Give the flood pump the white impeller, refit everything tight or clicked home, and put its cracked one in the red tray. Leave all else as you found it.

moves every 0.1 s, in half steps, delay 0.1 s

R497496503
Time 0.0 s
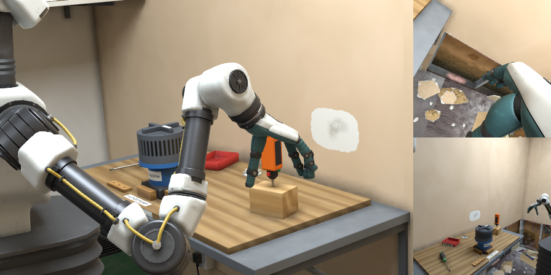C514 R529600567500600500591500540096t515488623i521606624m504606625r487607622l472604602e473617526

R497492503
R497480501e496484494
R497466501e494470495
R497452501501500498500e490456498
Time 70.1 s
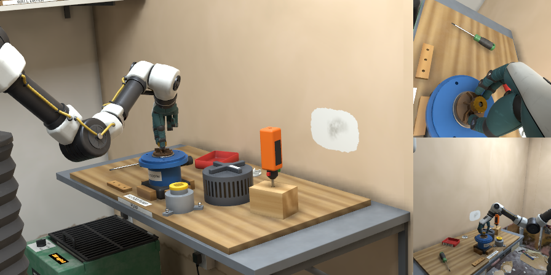C514 R460618731500600499493501600032t515523625i524571626m507570626r490540564l478540556e418595648

R497498501500620500500l500500502
R497498501498620499500
R496496500498618499500l501500501
R497496503498620499500
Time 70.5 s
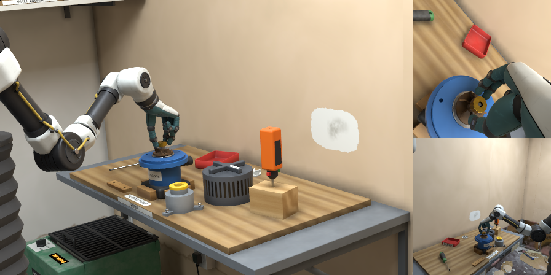C514 R460618731499600500569500572032t515523625i524571626m507570626r490540566l478540559e401601654

R497496503496618498500
R497496503496620498500t500506500i500494500m500494500
R497496501496620498500
R497496501498612499500t500506500i500494500m500493500
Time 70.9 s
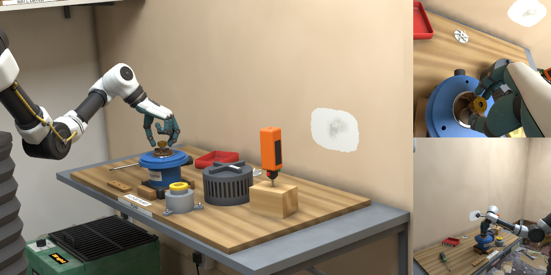C514 R460618732499600501600501499030t515524625i524569626m507569626r490540566l479540559e393595668

R496494498498574499500t500505500i500494500m500493500
Rt499505500i500494500m500498499
Rt499500500i500494500
Rt500505499i499498499m499494498
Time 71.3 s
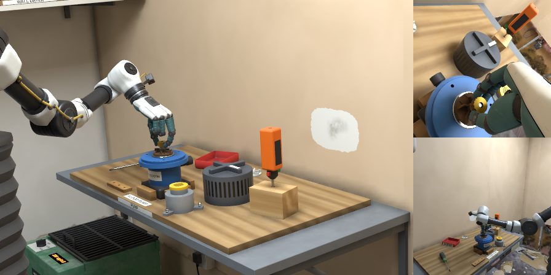C514 R460618732500600500585500448019t515530625i524562626m507565627r490540566l479540559e396585677

Rt501510497i499495498m499491497r500500498l500500499
Rt501516495i498493497m499490497r500500497l500500497
R496496500
R496496498500476500500i498492497r500500497
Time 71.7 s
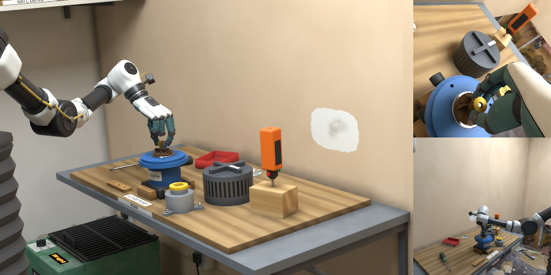C514 R460618732500600500586500448017t516531625i524562626m506563626r490540564l479540558e396585677

R496496498500432500500m500490496r500500497l501501498
R496496498502396501500l501501498
R495496498502382501500r500500497l501501498
R496496498501380498500t499514496l500500498
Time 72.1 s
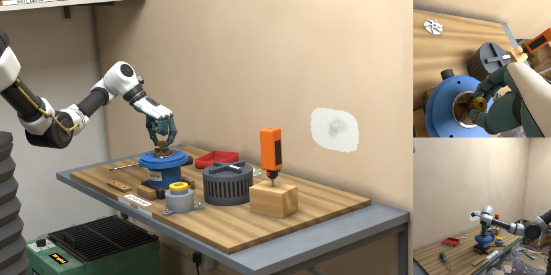C514 R460618732499600500600501495016t517531624i524562626m506563626r490540561l479541555e393596667

R496496498501380498500m500491497r500501497l500500498
R496496498500380500500
R496496498502378501500t498514496r500501498l500501498
R496496498502380501500
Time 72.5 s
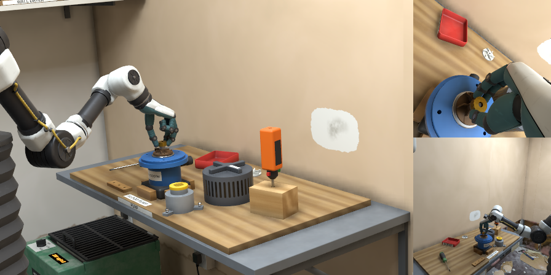C514 R460618732500600499572501570016t517531625i524562625m506563626r490541558l479541552e402601654

R497496497502380501500
R499496497502380501500r499501499
R499496497502378501500
R498496499501380503500
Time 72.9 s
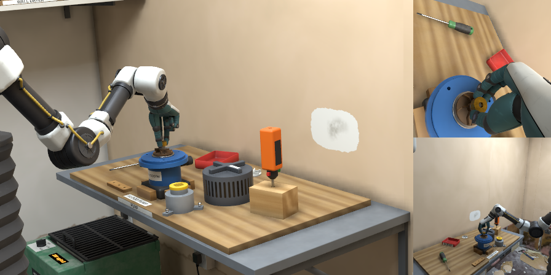C514 R460618731501600500497500600016t516531625i524562625m506563626r490542557l478542551e419595649

R498494499501382503500
R498494499501396503500
R498494499502414501500
R498494499500430500500t498515495i499493498m500492497r500501499
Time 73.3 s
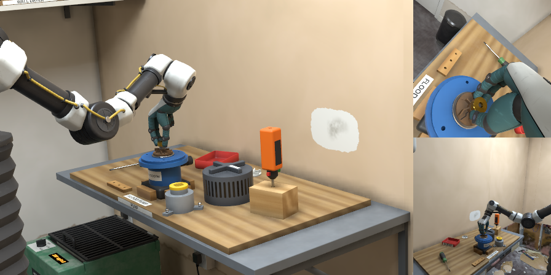C514 R460618731500600500429500571017t516530625i524561625m507563626r490542556l478542551e426580661

R498494499500436500500
R498494499500452500500t499508498i500496499m500496499
R498494499500476500500t500499500i499500500m500499500r500499500
R498494499500506500500t500498500i500502500m500502500
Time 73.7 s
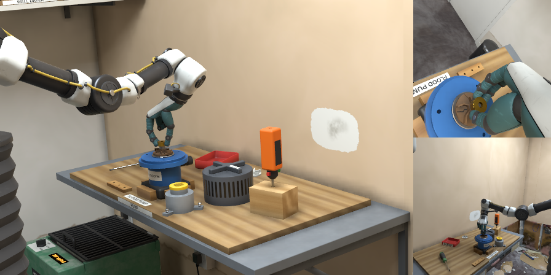C514 R460618731500600500408500539017t516530625i524562626m507563626r490543556l478542551e427568671

R499496497500536500500t500496500i499504500m500504500
R497496497500556500500t499493500i500508500m500509499r500499502l500499501
R495496496500562500500t499495500i500508500m499507499r500499504l501497503
R495496498500576500500i500506499m499503499l500498505
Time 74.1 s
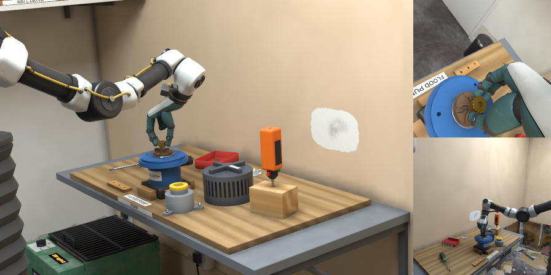C514 R460618732500600500421500561029t516524625i524568626m507569626r490541557l478541552e427580662

R496498498498596499500t499500500i500501500r500499506l500499503
R494498499500610500500i500499500m500499500l500500502
R494496499500616500500r500500504l501500502
R495496502500620500500r500500502
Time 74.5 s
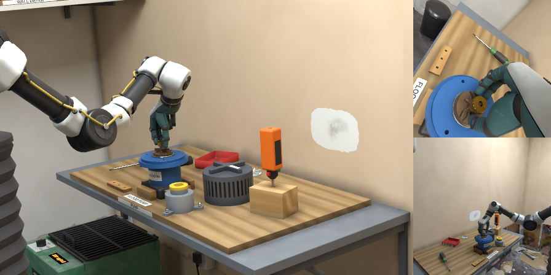C514 R460618731500600499465501594033t515523625i524571626m506571625r490540563l478539555e423591651

R497496503500620500500r500500502
R497496503500620500500l500500502
R496496500498618499500
R496498500498620499500l500500502
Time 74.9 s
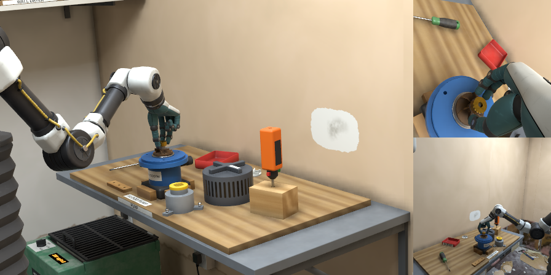C514 R460618731499600501554500584032t515523625i524570625m506570625r490540566l479539558e403601653

R497498501496620498500
R497498501496620498500
R497496501496620498500t500503500i500498500m500498500
R497496501498620499500t500506500i500495500m500495500
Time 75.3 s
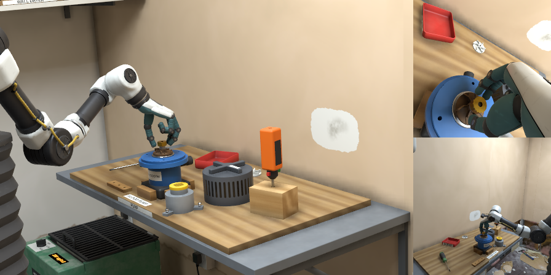C514 R460618731499600501598501518032t515523625i524570625m506570625r490540566l479539559e393596666

R497496501498620499500t500506500i500495500m500495500
R497494501498590499500t500506500i500495500m500495500
R498494499498546499500t500505500i500494500m500495500
R496496498500484500500t500506500i500495500m500499500
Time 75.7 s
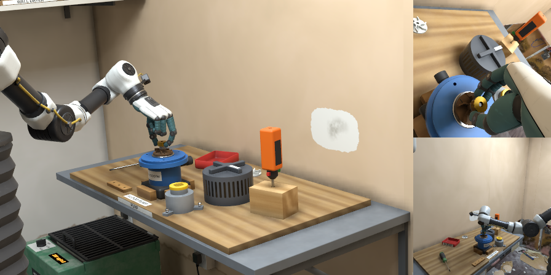C514 R460618732500600501588500453021t515529625i524565626m506566626r490540566l479539559e395586676

R495496498500428500500t500501499i500494500
R495496496500394500500t500506498i500498499m500496498
R495496496500382500500t500511496i499495498m500493497r500501498l500500498
R497496497500380500500t500516495i498493497m500491497r500500497l501500497
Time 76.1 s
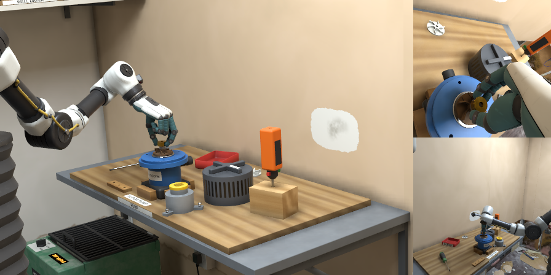C514 R460618732499600500600501497018t516531625i524563626m506565626r490540566l479539559e393596666

R499496497501380498500i498492497
R499496497501380498500r500500497l501501497
R499496497500380500500t499515495r500500497
R499494497502378501500l500500498
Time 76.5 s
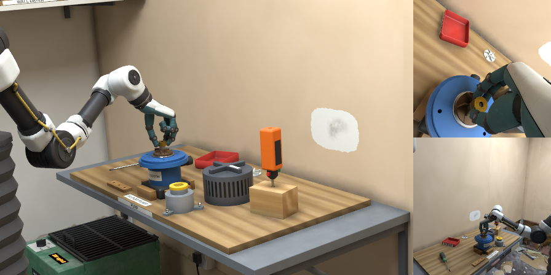C514 R460618732500600500577500563016t517532624i524562625m506564626r490540563l479539556e398601656

R498496499502380501500r500500497l500500498
R498496499502380501500
R498494499502380501500t498515496r500501497l500501498
R500494500501382503500
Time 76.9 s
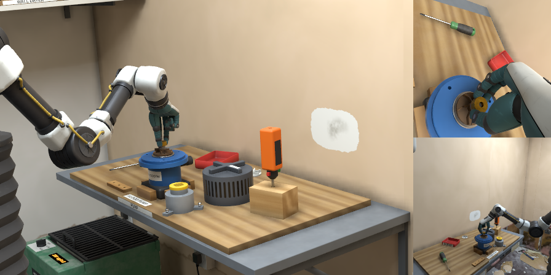C514 R460618731501600499505501600016t517532624i524562625m506564626r490540559l479540554e415597648

R500494500501384503500
R500494500501396503500i499493498r500501499l500501499
R499494502502416501500
R497494501502432501500
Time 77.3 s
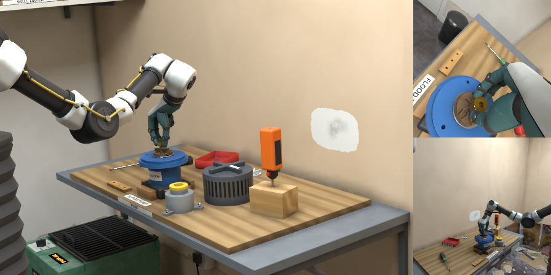C514 R460618731500600500428500570016t516531625i524562625m506564626r490541557l478541552e426579662

R497494501500438500500t498515495r499501499
R497494501500452500500
hold
hold
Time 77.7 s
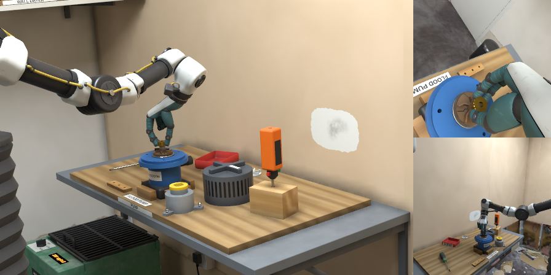C514 R460618731500600500408500539016t516532625i524562625m506564626r490542556l478542551e427568671

hold
R496496498
hold
hold
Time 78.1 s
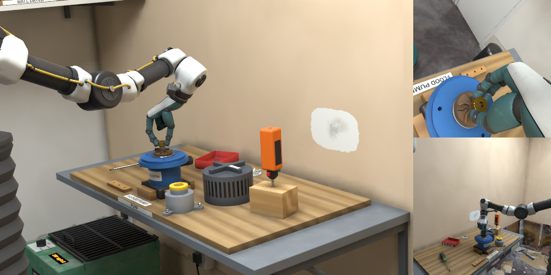C514 R460618731500600500408500538016t516532625i524562625m506564626r490542556l478542551e427568671

hold
R496496498
hold
Rt497515495r500501499l500500499
hold
Rt497513496i499494498m500493497
Rt499506499i500497500m500497499
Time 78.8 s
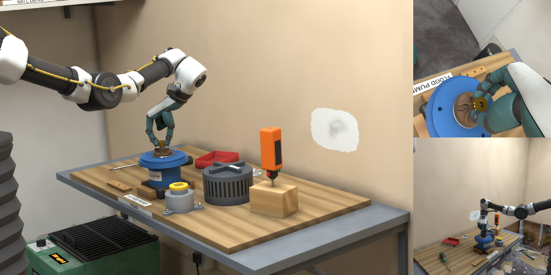C514 R460618731500600500408500538016t515532624i524562625m506564626r490543556l478542551e427568671

R496494500t501500500i500501500m500501500r500499501l500500501
R496494500500518500500t501497500i500503500m500502500
R496496500500542500500t500496500i500505500m500504500
R496498498500558500500t499493500i500508500m500506500r500499502l500500501
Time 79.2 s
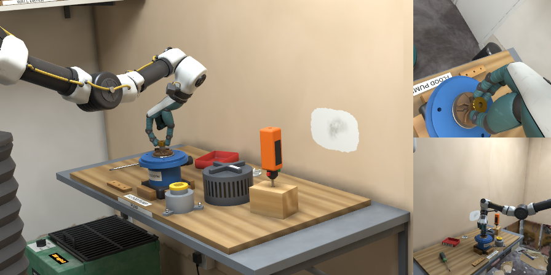C514 R460618731500600500409500542020t516529625i524563625m507565626r490542556l478542551e427570670

R495496496500568500500t499494500i500505500m500504500r500499504l501498505
R495496496500584500500t500497500r500499503l501499503
R495498498500602500500r500499506l501497504
R494498499500612500500l501499503
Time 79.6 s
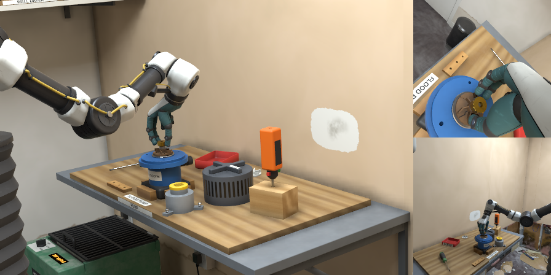C514 R460618731501600500438501578032t515523625i524570625m507570626r490541560l478540555e425585657

R495496502502616501500r500500504l501499503
R495496502502618501500r500500502
R497496501500620500500r500500502l500500502
R497496501498620499500
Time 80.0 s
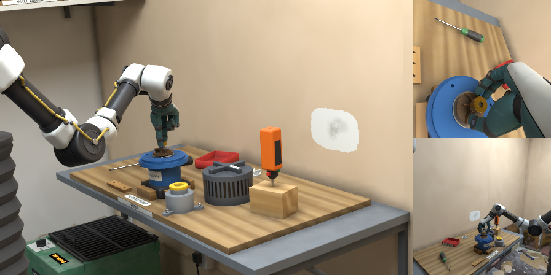C514 R460618731499600500522500598032t515523625i524570625m507570626r490540565l479539558e410600649

R497496501498620499500
R496498500498618499500
R496498500498620499500
R497498501496620498500
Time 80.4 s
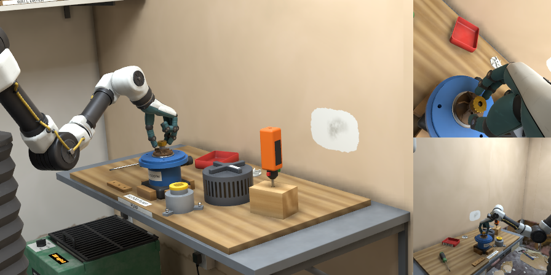C514 R460618731499600501581500558032t515523625i524570625m507570626r490540566l478539559e398601657

R497496503496620498500t500506500i499495500m500494500
R497496503496618500500t500507500
R497494501497614501500i500494500m500494500
R498492499498578499500t499506500i500494500m500494500
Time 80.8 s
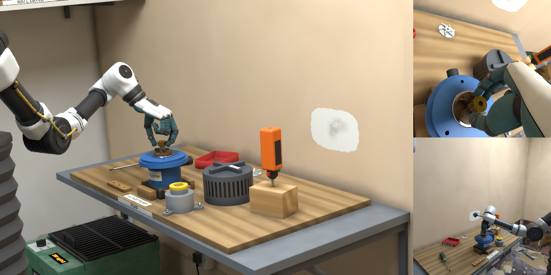C514 R460618732499600501598501480024t516528625i524566626m507566626r490540566l478539559e393592671

R496494498499528497500t499506499i500494500m500498499
R495496498500464500500t500503499i500499499m499497498
R495496498499414502500t501508498i499497499m499494498r500500499l501500499
R495496496500388500500t501512496i499494498m499491497r500500497l501500497
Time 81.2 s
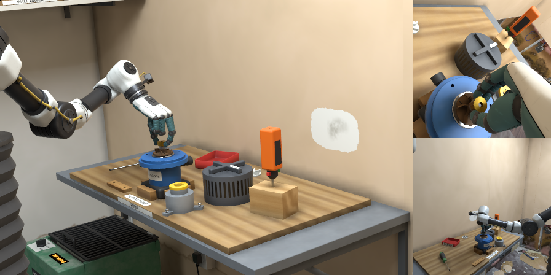C514 R460618732500600500590500457019t515530625i524563626m507565626r490540566l478539559e395587676

R497496497501380498500t500515495i499491497m500490496
R497496497501378498500m500491496r500500497
R496494498500380500500r500500497l501501497
R496494498502380501500t498514496
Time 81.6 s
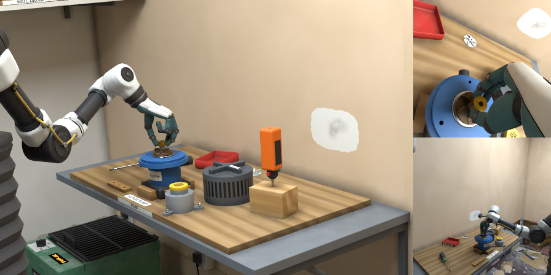C514 R460618731500600500590500543016t517532624i524563625m506564626r490540563l479539557e396600659

R496494498502378501500r500500497
R496494498503378499500i498493498r500500497l500500498
R496494498502378501500
R496494498502378501500
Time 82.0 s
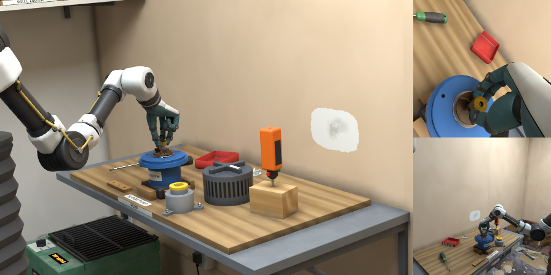C514 R460618731500600499530500595016t516532624i524562625m506564626r490540559l479540553e412599649

R498494499502380501500r500501498l500501498
R498494499502380501500
R498494499501384503500
R498494499501400503500m500492497r499501499l500501499
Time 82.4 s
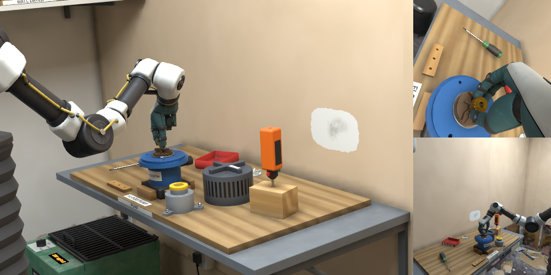C514 R460618731501600499460501592017t515531625i523562625m506564626r490541557l479540552e423590652

R498494499502420501500
R496494500502432501500
R496494500500442500500t499510497i499495499m500494498r500501500
R496494500500464500500t500503499i500499499m500498499r501500500
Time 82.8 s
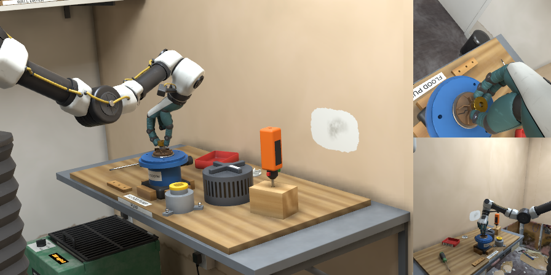C514 R460618731499600500412499548017t515531625i523562625m506564626r490541556l478541551e427571669

R496494500501490498500t500499500i500501500m500501500
R496494498501526498500t500497500i500504500m500504500r500499500
R497496497501550498500t499495500i500506500m500506500r499500501l500499501
R497496497500564500500t499494499i500507500m500506500r499499502l500499504
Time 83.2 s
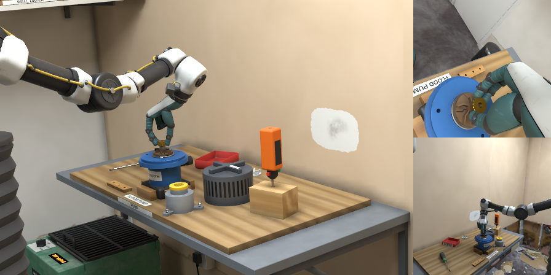C514 R460618732500600500413500548023t516528625i524565625m506566626r490541556l478541551e427575666

R496496498500574500500t499496499i500504500r500499506l501497504
R496498498500590500500m500501500r500499505l501499505
R495500498500606500500
R494498499500616500500r500500502l501499502
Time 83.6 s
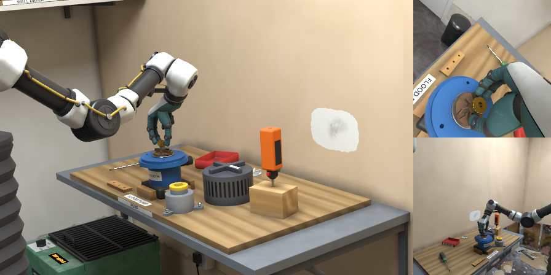C514 R460618731500600500451500587032t515523624i524570625m506571626r490540562l479539556e423590651

R496496500500618500500r500500502l500500502
R495496502500620500500r500500502
R497496501500620500500r500500502l500500502
R497496501498618499500r500500502
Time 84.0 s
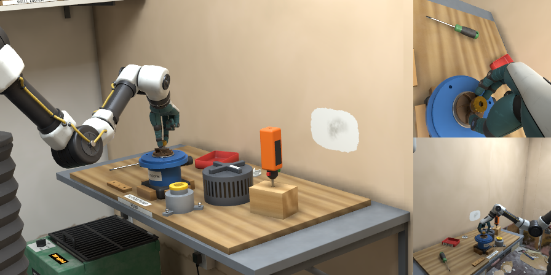C514 R460618731499600500530500595032t515523624i524570625m506570626r490540564l478539558e408600650

R497498501498620499500
R495498502498620499500
R496498500496620498500
R497496501496620498500
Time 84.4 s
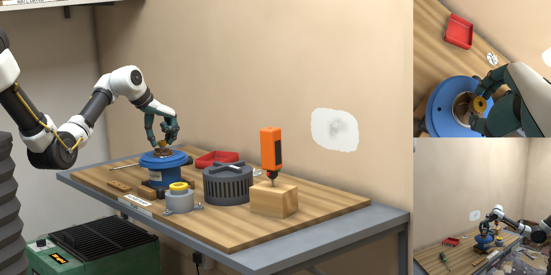C514 R459618731499600501590500543032t515523624i524570625m506570626r490540566l479538559e394599661

R497496501496620498500t500504500i500496500m500494499
R497496501498620499500
R497494501498602499500i500496501m500495500
R498492499498560499500t500503500i500496500m500496500
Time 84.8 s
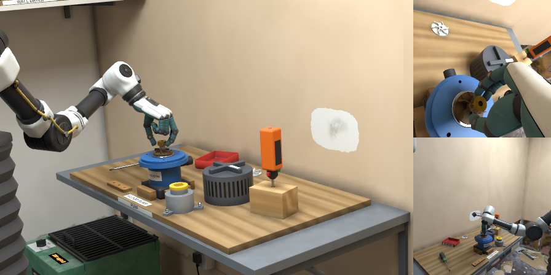C514 R460618732500600501593501463024t515526624i524566625m506565625r490540566l479539559e395587676

R496494498i500495500m500501500
Rt500503501i500494500
Rt500503501i500499500m500501500
Rt500504500
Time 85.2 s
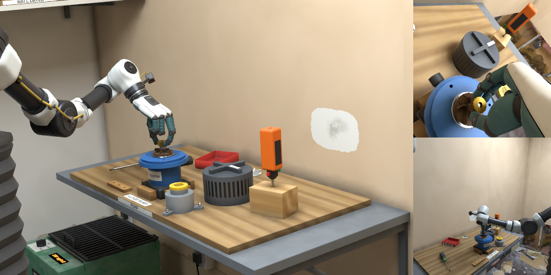C514 R460617732500600500585500448021t515529625i524563626m506566625r490540566l479539559e396585677

Ri499495498m500498499
R496498498500496500500t500508497i499491497m500495498r500501498l500501498
R496498498500462500500t500508497i499490497m500494498r500500497l501500497
R496496498500418500500i499491498m500496499l501501497
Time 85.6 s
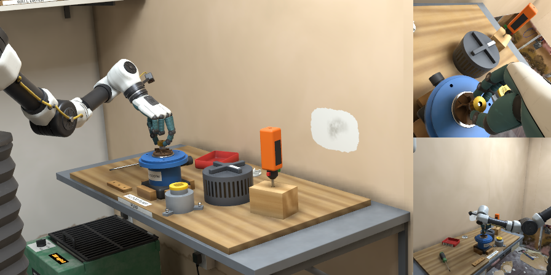C514 R460618732500600500587500450018t515531624i524563626m506565625r490540565l478539558e395586676

R495496498500390500500t501509498m500496499r500500497l501501497
R495496498500382500500t501511497i498491498m500495499r500500497
R496496498500382500500t501512497i498490497m499494498l500500498
R496496498503380499500i498489497r500500497l500500498
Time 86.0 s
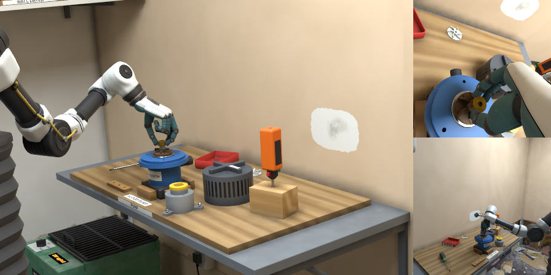C514 R460618731499600500599501511017t516531624i525563626m507565625r490540561l479540555e393596666

R496496498503378499500l500500498
R496496498502378501500t501512496m500494498r500501497l500501498
R496496498500380500500l500501498
R496496498500380500500
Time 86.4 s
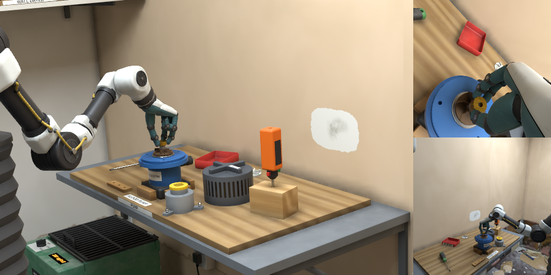C514 R460617731500600500550500586016t515531624i525561626m506564625r490541558l479540552e408600650

R496496498502380501500r500501499l500501499
R497496497501380503500
R497496497501382503500
R497496497499384502500t502513496m500495498r499501499
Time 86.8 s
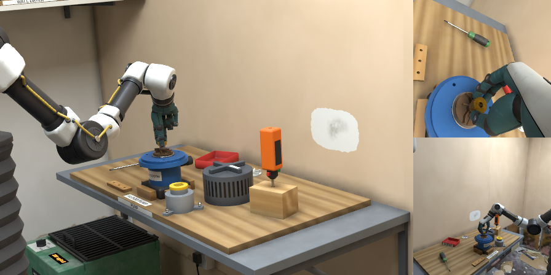C514 R460618731501600500471501596016t515531624i525561626m506563625r490542557l478542551e423590652

R496496498501398503500
R498496499501418503500
R498494499500430500500i498492497m500496499r500501499
R496494498500438500500t501508498i498495498m500498499
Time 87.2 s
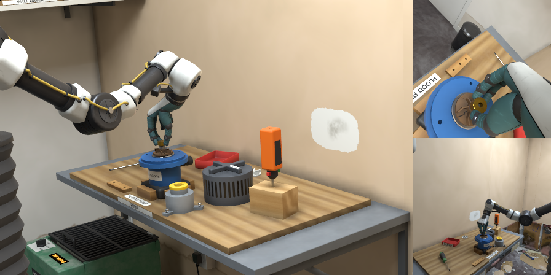C514 R460618731500600500422500563016t515530624i525560626m506563625r490542556l478542551e427579662

R496494498500460500500t500503500i499498500m500499500
R496496498500488500500t500499500i500501500m500501500r500499500
R497496497501524498500t500497500i501503500m500503500
R497496497501550498500t499495500i500504500m500505500
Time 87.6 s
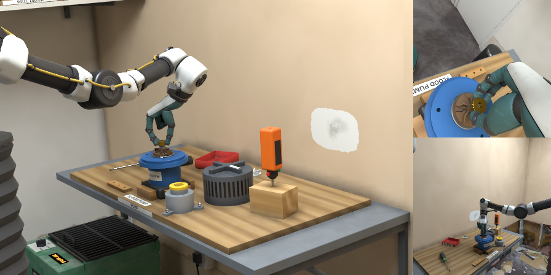C514 R460617732499600500408499538019t516529624i524562626m506564625r490543556l478542551e427567671

R497496497501562498500t499494500i500510499m500507500r500499502l500498504
R496496498500570500500t500497500i499507499m500504500r500499506l500499503
R496498498500588500500t500499500r500499505l501498506
R494498499500606500500i499500500l501499504
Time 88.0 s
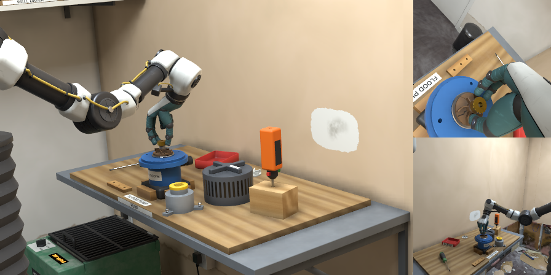C514 R460617731500600500429500571032t515523624i524570625m506570625r490541558l478540554e426582659

R494498499500616500500m501500500r500500502l500500503
R494496499500618500500r500500502l500500502
R496496500500620500500r500500502
R495496502500620500500r500500502
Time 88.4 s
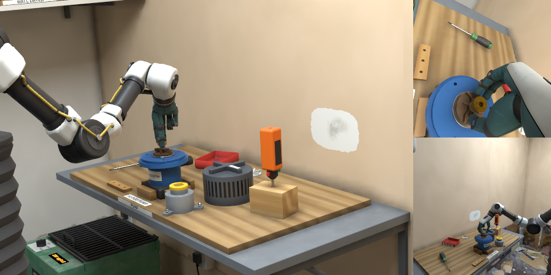C514 R460617731500600499498501600032t515524624i523570625m506570625r490541563l478540558e417596648

R497496503500620500500r500500502l501500501
R497498501498620499500r500500502
R497498501498620499500
R496498500496618498500
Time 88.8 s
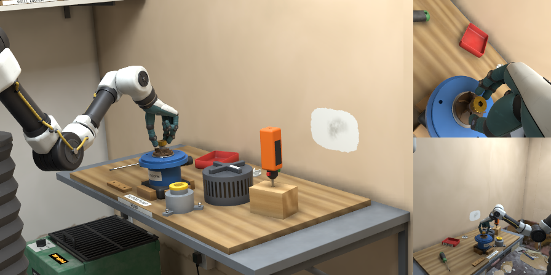C514 R460617731499600501579500561031t515524624i523570625m507570625r490541565l479539559e397600658

R497496501496618498500
R497496501496618498500t500505500i500496500m500496500
R497496501498620499500
R497494501498606499500i500495500m500496500
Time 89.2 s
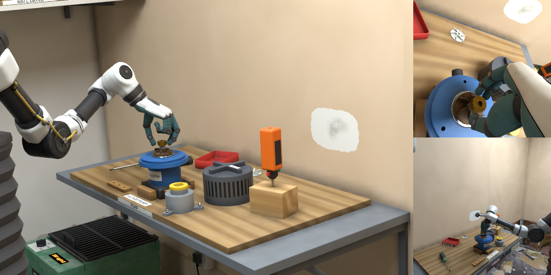C514 R460618731499600501600501495030t515524624i523569625m507570625r490541566l479539559e393594668

R498494499498566499500t500504500i500495500m500496500
R496494498498510499500t500504500i500495500m500496500
R495496498500448500500t500504500i500495500m499500500
R495496498502404501500t500503499i500499499m500499499
